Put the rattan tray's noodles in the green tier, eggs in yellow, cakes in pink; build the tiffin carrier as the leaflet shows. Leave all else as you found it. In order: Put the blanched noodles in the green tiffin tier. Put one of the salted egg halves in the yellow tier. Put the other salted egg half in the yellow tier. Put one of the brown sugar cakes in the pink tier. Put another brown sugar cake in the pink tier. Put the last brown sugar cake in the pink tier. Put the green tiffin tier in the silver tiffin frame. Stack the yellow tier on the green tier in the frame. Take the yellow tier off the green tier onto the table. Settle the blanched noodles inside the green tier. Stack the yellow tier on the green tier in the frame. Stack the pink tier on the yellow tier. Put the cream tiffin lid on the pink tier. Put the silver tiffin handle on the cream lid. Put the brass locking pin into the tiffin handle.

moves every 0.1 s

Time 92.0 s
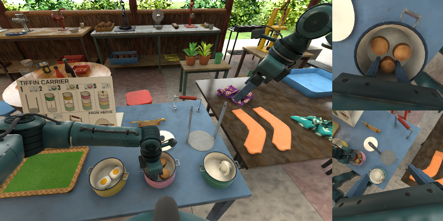C541 R558563353469592524562501578110e618532282 L487640322500600500530500405040e415565308 E500540

hold
L500500500
hold
R500501499500499500460 L500498500
R499508494500497498460 L500488500e500491503
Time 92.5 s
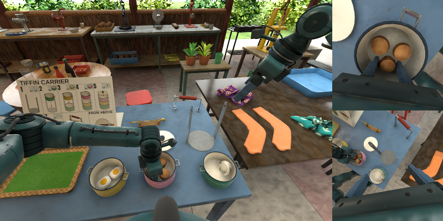C541 R558563353469592524562501579108e619532282 L487640322500600500530500404049e414565308 E500540

R497516487499494497460 L500476501
R495525480498490495460 L498464502500499500500
R495532474498487493460 L495455503500498499500
R494536471498486492460 L489452507501497496500
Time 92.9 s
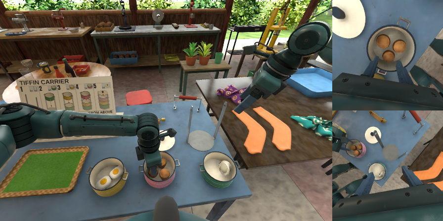C541 R556573345473595518550498586072e620535280 L486625323501600501531501405049e411557309 E500540

R493537471498485493460 L482454511503495495540
R493537471497485493465 L476457514503494494540e469478487
R494537470497485492500 L473459516503494494540e466479483
R494537470498484492500 L470462518503494494540e468481481
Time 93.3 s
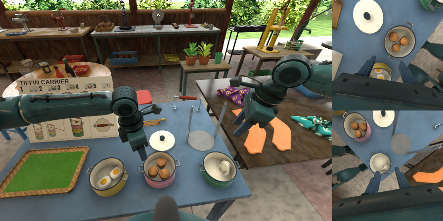C541 R554590332481598510530496595036e621539278 L476606328509599506539502408069e398548303 E500540

R494537471498484492500e498507502 L468464519503493494540
R495537471497485492500e498506504 L467464520503493493500
R494536471498485492500 L467464520503494493500
R495535472498486493500 L467466519503494494500
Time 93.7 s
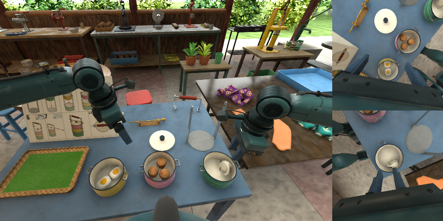C541 R551605320492600503506497600028e620543280 L462590337518598512548502412105e386541294 E500540

R495532474498487493500 L467465519503493494500
R496526480498490494500 L467465519503493494500
R497518486499493496500 L467464519504494494500
R499509493499496498500 L469466519504494494500
